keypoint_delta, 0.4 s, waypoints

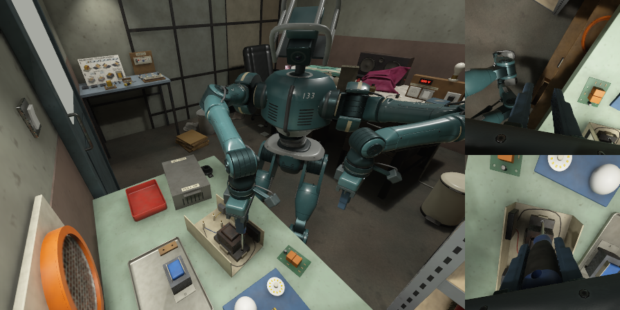R 12 497 392, 1 100 -1, -34 0 -94, 32. L 324 490 458, 0 100 1, -68 1 -74, 26. Base. Camera 662, -2 56 83, 100 3 0

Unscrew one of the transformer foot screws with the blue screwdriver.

R500504501474501471525501532 L500500501499499498499500498 B500500500
